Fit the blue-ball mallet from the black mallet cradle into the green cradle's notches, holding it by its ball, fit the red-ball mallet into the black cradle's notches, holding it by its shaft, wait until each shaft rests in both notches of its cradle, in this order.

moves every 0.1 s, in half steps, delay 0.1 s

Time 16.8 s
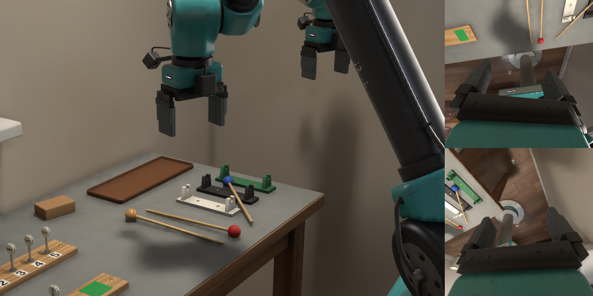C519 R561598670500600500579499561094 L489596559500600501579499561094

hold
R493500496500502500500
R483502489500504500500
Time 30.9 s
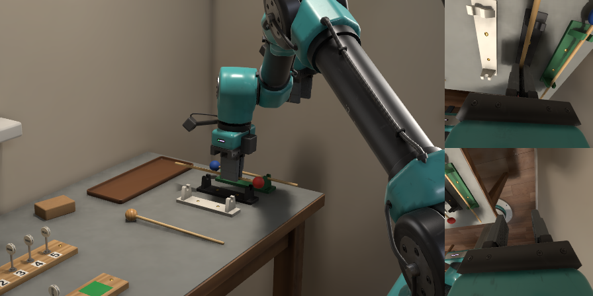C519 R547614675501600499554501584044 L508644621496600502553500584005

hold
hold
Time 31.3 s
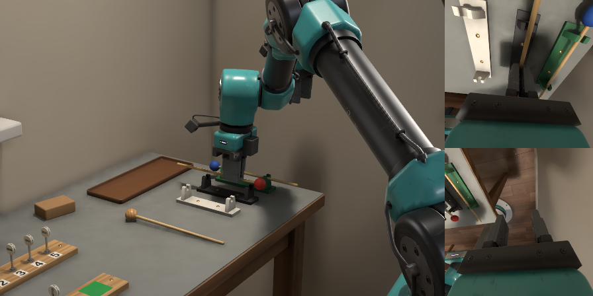C519 R547614675501600499554501584044 L508644622496600503553500584005

L498510499
L499516497
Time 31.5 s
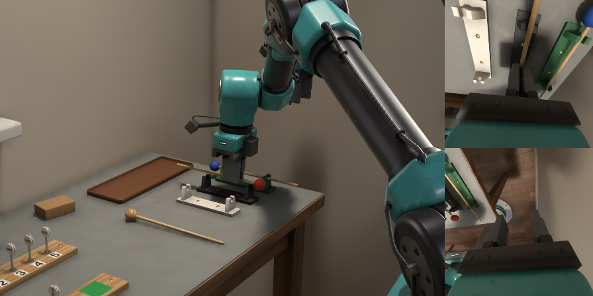C519 R547614675501600499554501584044 L508645622496600503553500585005

L501516498
L500514500
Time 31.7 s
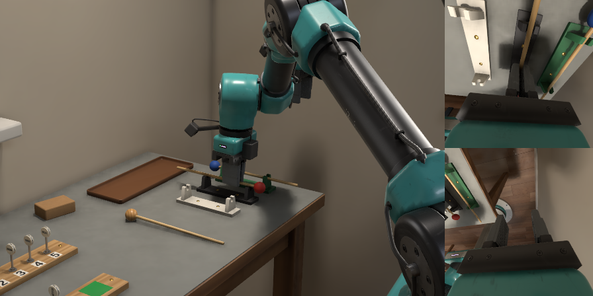C519 R547614675501600499554501584044 L508647622496600503553500584005

L499510502
L500506500
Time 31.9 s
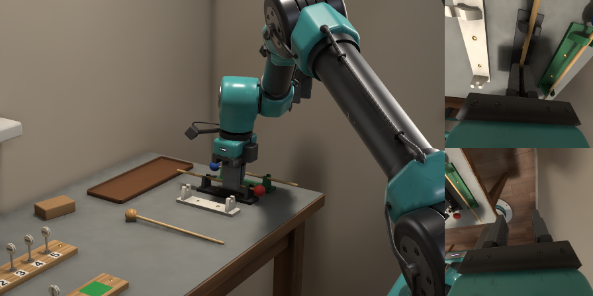C519 R547614675501600499554501584044 L508648622496600503553500585005

hold
hold
L500502500500500500527
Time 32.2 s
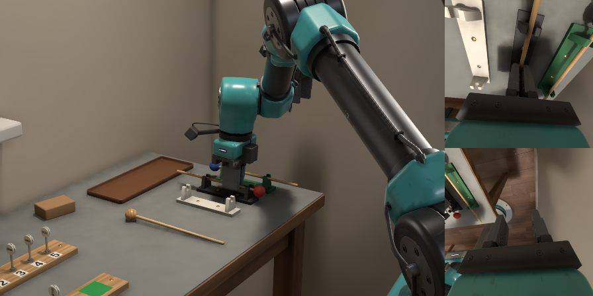C519 R547614675501600499554501584044 L508648622496600503554500584005

hold
hold
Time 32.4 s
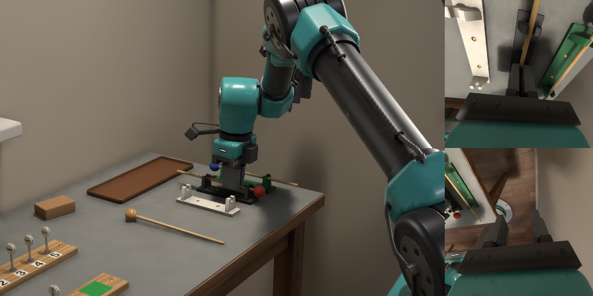C519 R547614675501600499554501584044 L508649622496600503554500584010

hold
hold
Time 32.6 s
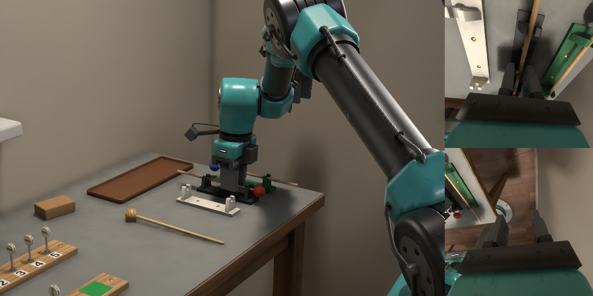C519 R547614675501600499554501584044 L508649622496600503554500584024

hold
L500492500
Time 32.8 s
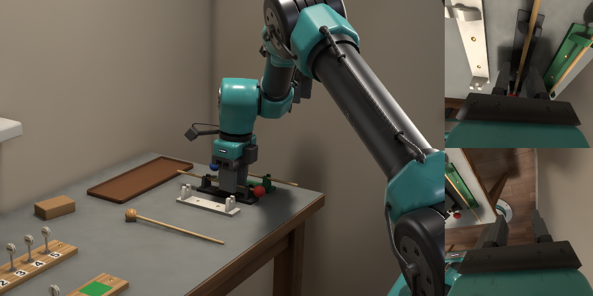C519 R547614675501600499554501584044 L508649622496600503554500584032

L500480500
L501460498
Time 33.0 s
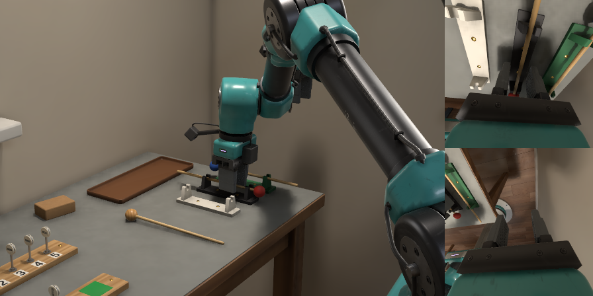C519 R547614675501600499554501584044 L508647622496600503554500584032

L502436497
L508420488
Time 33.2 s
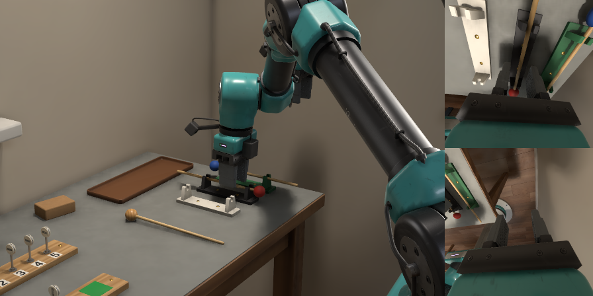C519 R547614675501600499554501584044 L508644622496600503554500584032

L517410478
L524418468
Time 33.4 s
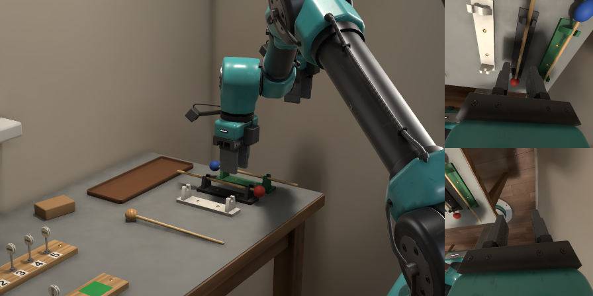C519 R547614675501600499554501584044 L508635621496600503553499585032

L529428461
L527450463
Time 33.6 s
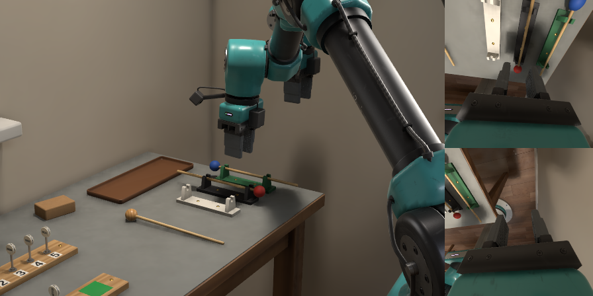C519 R547614675501600499554501584044 L512624616496600503554499584032

L522472471
L511492483
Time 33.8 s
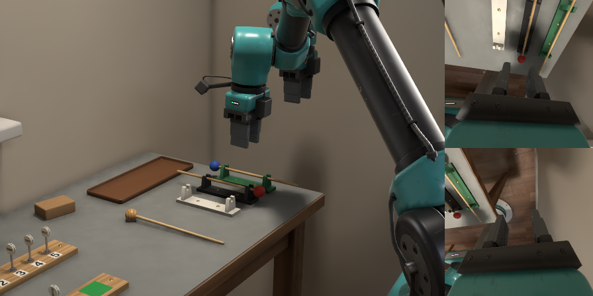C519 R547614675501600499554501584044 L515619612496600503554499584032

L504498493
hold
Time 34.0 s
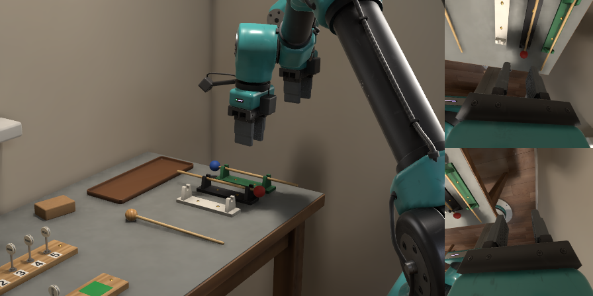C519 R547614675501600499554501584044 L516619611496600503554500584032

hold
hold
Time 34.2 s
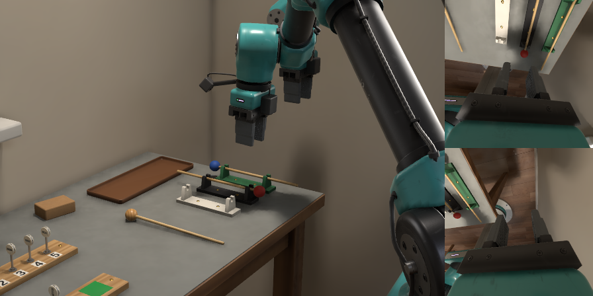C519 R547614675501600499554501584044 L516619611496600503554500584032

hold
hold
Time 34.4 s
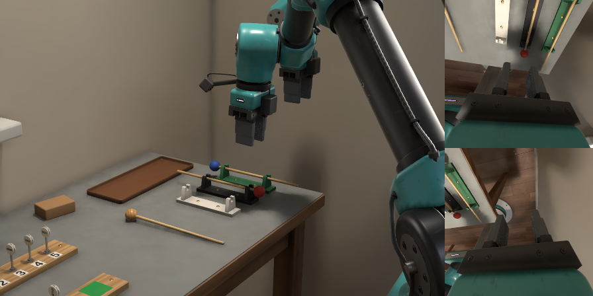C519 R547614675501600499554501584044 L516619611496600503554500584032

hold
hold
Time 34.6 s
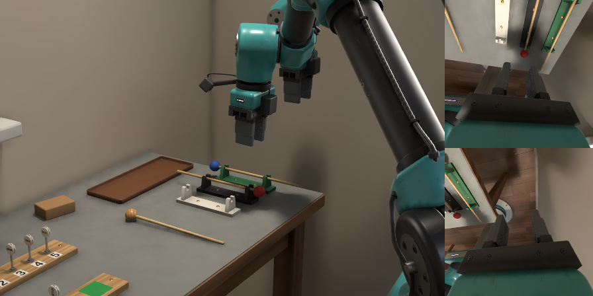C519 R547614675501600499554501584044 L516619611496600503554500584032

hold
hold
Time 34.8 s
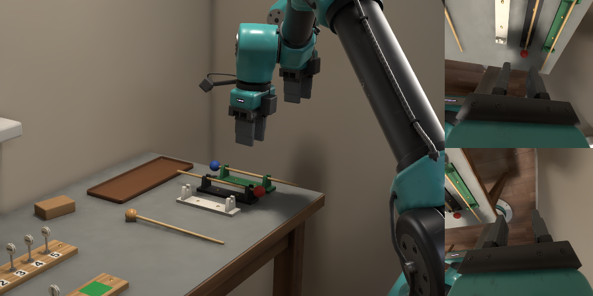C519 R547614675501600499554501584044 L516619611496600503554500584032

hold
hold
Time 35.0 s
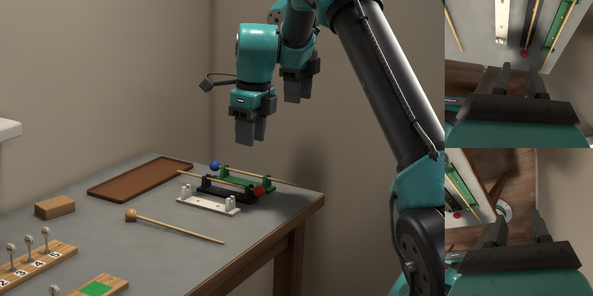C519 R547614675501600499554501584044 L516619611496600503554500584032

hold
hold
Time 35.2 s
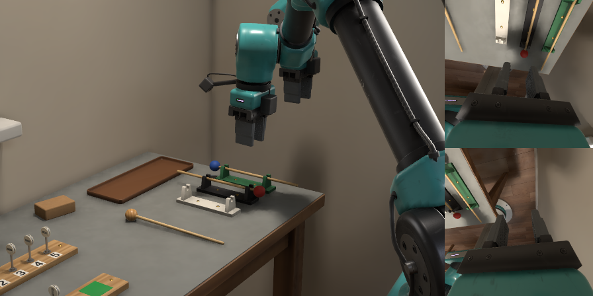C519 R547614675501600499554501584044 L516619611496600503554500584032

hold
hold
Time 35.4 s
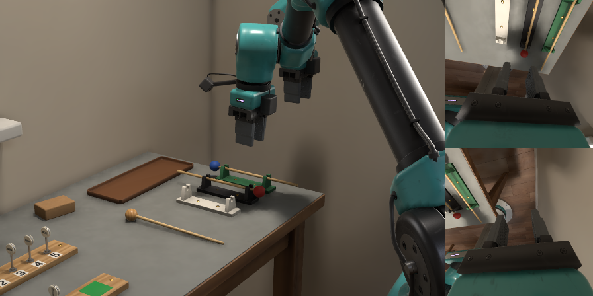C519 R547614675501600499554501584044 L516619611496600503554500584032

done
